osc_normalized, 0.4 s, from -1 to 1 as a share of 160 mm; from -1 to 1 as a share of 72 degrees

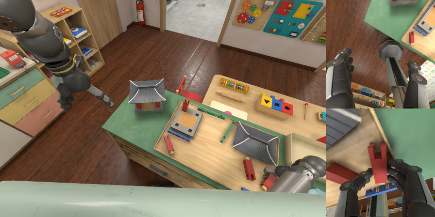R 243 -537 36, -11 13 -99, -76 -65 0, 28, tips 0 -25 145, 23 22 146, 0 21 146, -23 21 147. L 404 269 443, 0 0 -100, 0 -100 0, 126, tips 0 76 145, 23 -74 147, 0 -74 147, -23 -74 147. Base. Head 2 55. Camera 125 3 833, 57 2 -82, 4 -100 0

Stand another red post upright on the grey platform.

[0.004, 0.001, 0.063, -0.003, -0.003, 0.001, 0.82, 0.000, 0.076, -0.040, 0.000, -0.050, -0.017, 0.000, -0.052, -0.013, 0.000, -0.052, -0.017, 0.000, 0.000, 0.000, 0.000, 0.000, 0.000, -1.00, 0.000, 0.000, 0.000, 0.000, 0.000, 0.000, 0.000, 0.000, 0.000, 0.000, 0.000, 0.000, 0.000, 0.000, 0.000, 0.000, 0.000]
